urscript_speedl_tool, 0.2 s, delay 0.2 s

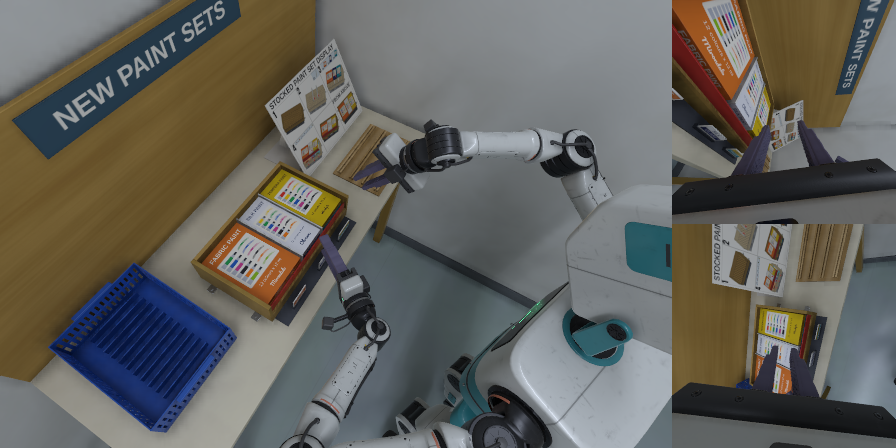R 108 730 571, -49 82 29, 71 57 -42, 22. L 20 850 445, -42 11 90, -11 -99 7, 51. Base. Camera 1057, 5 85 52, 100 -5 0

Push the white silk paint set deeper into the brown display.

halt
